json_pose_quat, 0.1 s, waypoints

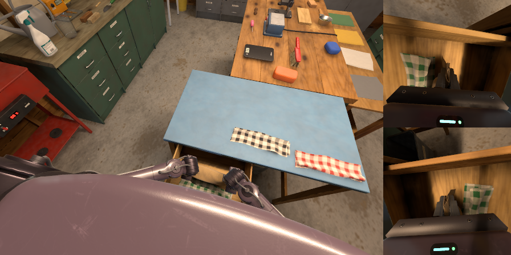R 344 -129 795, 22 -12 -97, -97 1 -22, 10. L 347 101 795, 22 12 -97, 98 -1 22, 8. Base. Camera 119 18 1617, 50 14 -86, 27 -96 0
{"right": {"position": [0.344, -0.129, 0.795], "rotation": [0.037, -0.695, 0.708, -0.121], "gripper": 0.010}, "left": {"position": [0.347, 0.101, 0.795], "rotation": [0.036, 0.699, 0.704, 0.120], "gripper": 0.008}, "base": [0.000, 0.000, 0.000]}

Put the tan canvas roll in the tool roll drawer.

{"right": {"position": [0.346, -0.129, 0.795], "gripper": 0.005}, "left": {"position": [0.349, 0.102, 0.794], "rotation": [0.037, 0.699, 0.704, 0.120], "gripper": 0.005}}
